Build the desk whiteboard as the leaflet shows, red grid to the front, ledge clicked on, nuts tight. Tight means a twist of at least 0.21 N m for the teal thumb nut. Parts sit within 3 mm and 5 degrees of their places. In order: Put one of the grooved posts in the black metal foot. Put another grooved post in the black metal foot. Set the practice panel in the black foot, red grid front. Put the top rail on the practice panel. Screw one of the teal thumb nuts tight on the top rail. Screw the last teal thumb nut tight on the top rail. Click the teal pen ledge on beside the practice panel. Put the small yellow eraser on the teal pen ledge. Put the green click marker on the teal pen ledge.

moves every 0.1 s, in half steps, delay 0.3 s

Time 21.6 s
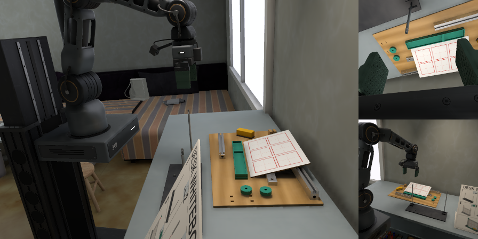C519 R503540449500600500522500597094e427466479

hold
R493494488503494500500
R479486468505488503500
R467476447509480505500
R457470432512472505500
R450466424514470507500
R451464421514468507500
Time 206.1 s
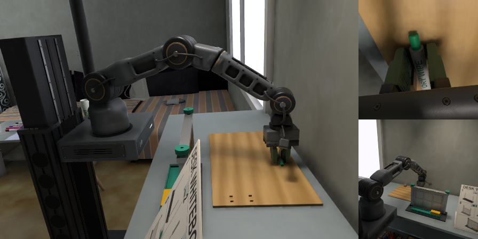C519 R572607442500600500400500507025e500517463

hold
R500500500500500500497
hold
R500500500500500500497
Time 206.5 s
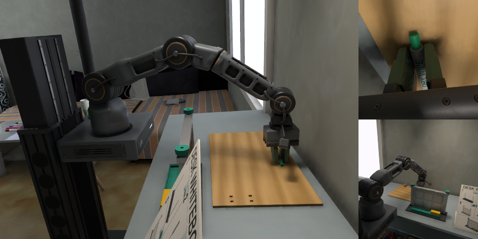C519 R572607442500600500400500507019e500517463

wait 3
R500474500
R497446499
R486424500
R471414500
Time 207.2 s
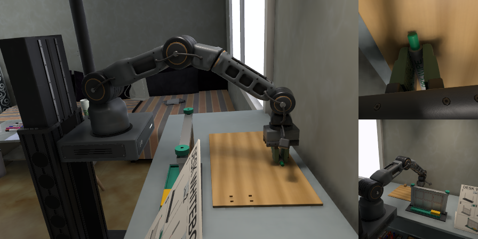C519 R572607442500600500400500507016e500517463

R455410500
R443414501
R438416500
R436416501
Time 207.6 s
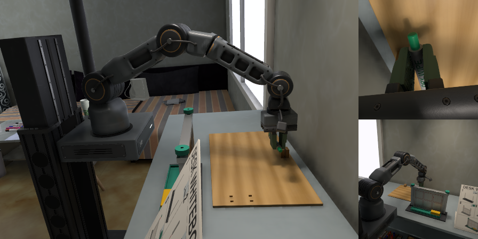C519 R568592442500600500400500507016e495505464

R436414501
R436416501
R432422498
R426426495
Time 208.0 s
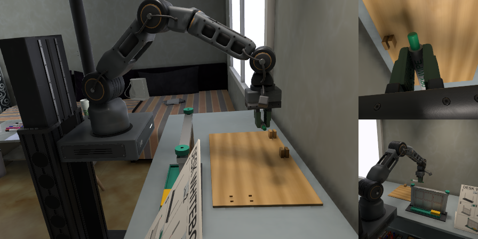C519 R556573442500600500400500508016e483487467

R416438492
R409452487
R403470482
R398484478
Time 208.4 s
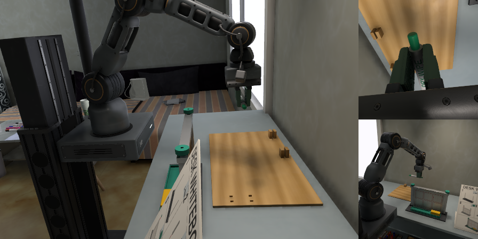C519 R541556441500600500400500507016e467475470

R397494476
R397500476
R398504475
R399510472
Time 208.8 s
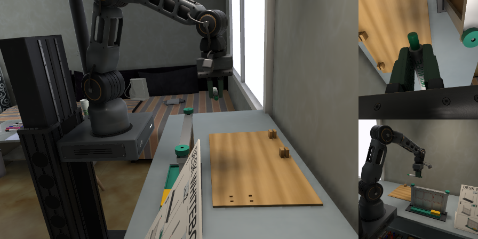C519 R520549438500600500400500508016e450467474

R407528467
R420548464
R441570460
R461586458
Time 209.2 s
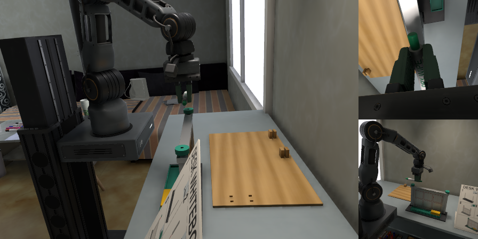C519 R497549433500600500400500507016e436464480

R478596459
R487600461498500501500
R490598462
R491594463
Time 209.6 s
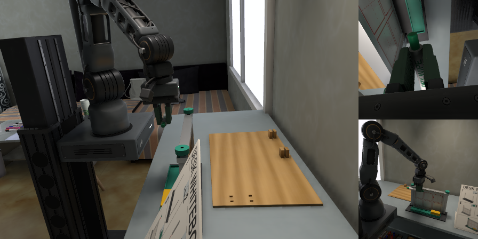C519 R484563425500600500400500507016e437464476

R494578468
R495558477
R497532488
hold
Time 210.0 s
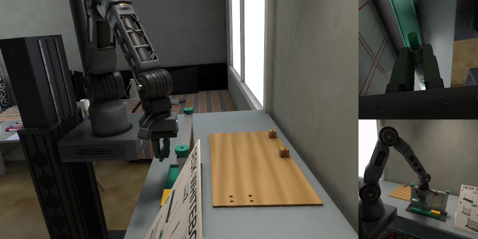C519 R481584417500600500400500507016e448470461

hold
R500500500
R502504499
R513518499
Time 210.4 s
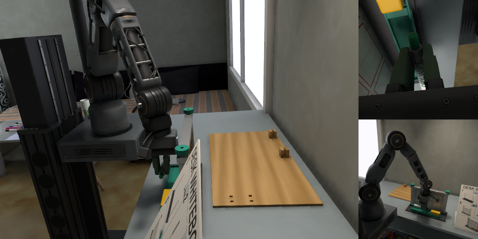C519 R480592414500600500400500507016e451473454

R527532497
R527536497
R516534499
R507528500
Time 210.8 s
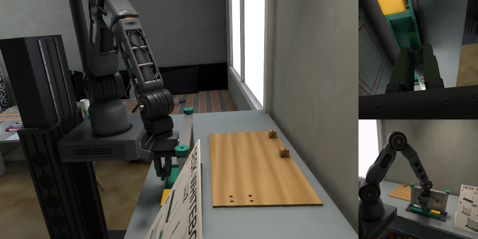C519 R482595413500600500400500507016e453474453

R503522501
hold
R500502500
hold
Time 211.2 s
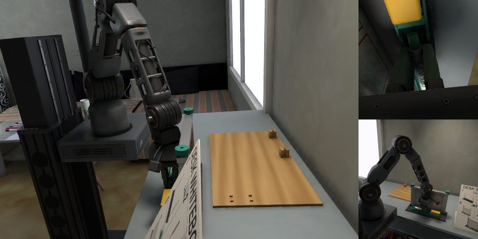C519 R485602413500600500400500507016e458479448

hold
R500500500500500500508
hold
hold
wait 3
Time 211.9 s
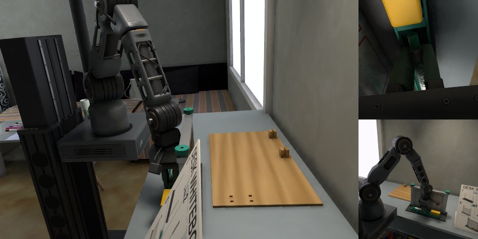C519 R486602413500600500400500507018e459480448

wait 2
R493478500
R484456501500500500540
R471438492500500500540
R466428481500500500540
R474420467500500500540
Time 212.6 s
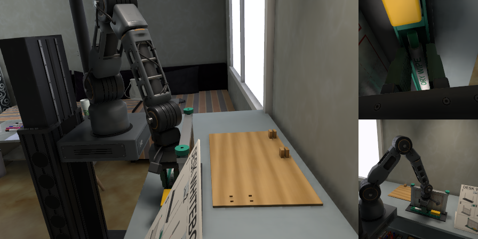C519 R485601413500600500400500507024e458478449

R486416459500500500540
R493418452501500502534
R495424456
R495436463
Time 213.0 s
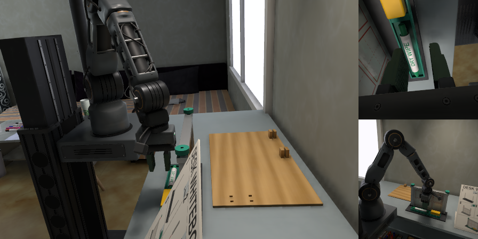C519 R479585409500600500400500507036e448471456

R495452474
R497476485
hold
R502500499
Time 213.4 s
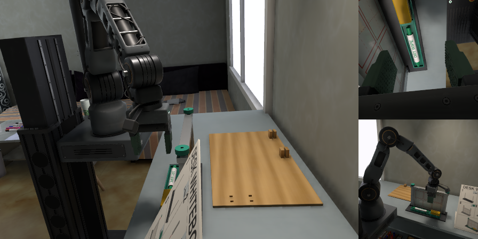C519 R478569400500600500400500508070e444469460

hold
hold
hold
R491476497
R481448493
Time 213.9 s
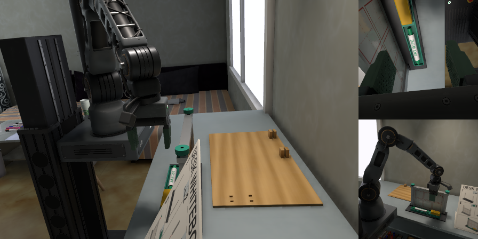C519 R477566398499600500400499507070e443469460

R475424490
R472416490
R475424490
R478444492
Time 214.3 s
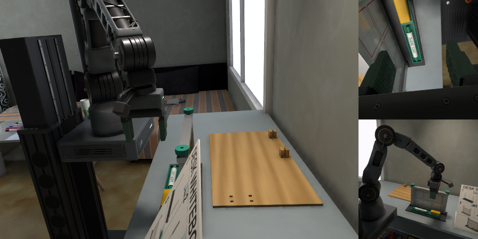C519 R475558397499600500400499508070e441468462

R490470495
hold
hold
hold
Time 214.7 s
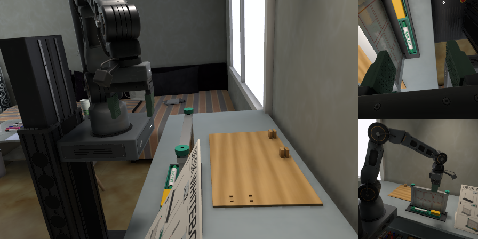C519 R470543395500600500400500508070e437466468

hold
hold
hold
hold
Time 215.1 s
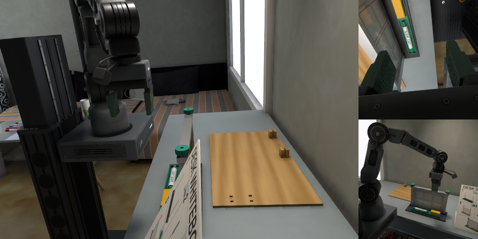C519 R470543395499600500400499508070e437466468

hold
hold
hold
hold
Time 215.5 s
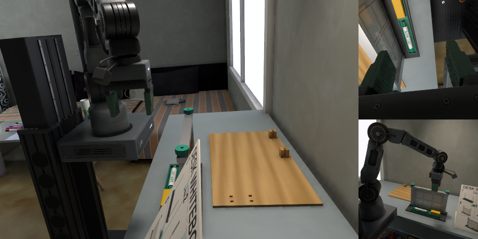C519 R470543395499600500400499508070e437466468

done
